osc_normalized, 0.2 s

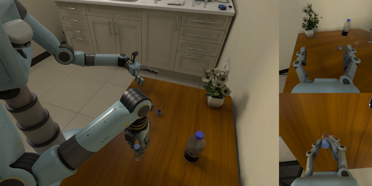R 395 -404 88, 0 0 -100, 62 -78 0, 23. L 628 -59 108, 42 -90 -13, -90 -43 0, 104. Camera 281 -690 617, 30 70 -65, 91 -40 -1

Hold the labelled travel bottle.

[0.211, 0.012, 0.004, 0.002, 0.005, 0.112, 1.00, 0.014, -0.037, -0.003, 0.000, 0.000, 0.000, -1.00]
